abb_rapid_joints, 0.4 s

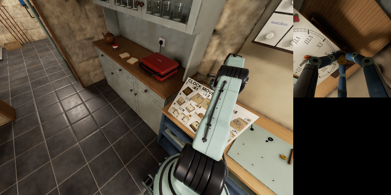R joints 74 65 41 8 72 4, 175 -668 908, 1 1 -100, 17 -99 -1, 21, tips 0 -18 147, 16 8 148, -16 10 147. Torso joints 281. Base. Camera 32 160 1529, 51 -42 -75, -64 -77 0
MoveAbsJ [74.1,65.5,41.1,8.2,72.1,3.7], vmax, fine, tool0;
g_MoveTo 21.0;
Set_thumb [0.0,-18.3,147.4];
Set_index [15.9,8.5,147.9];
Set_middle [-16.3,10.0,146.7];
Set_torso [281.0];
Set_base [0.0,0.0,0.0];

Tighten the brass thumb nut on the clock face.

MoveAbsJ [74.1,65.6,41.0,8.1,72.2,46.5], vmax, fine, tool0;
g_MoveTo 0.0;
Set_thumb [0.0,2.9,135.6];
Set_index [-13.3,-4.7,128.0];
Set_middle [7.3,-5.5,130.2];
Set_base [0.0,-0.1,0.0];
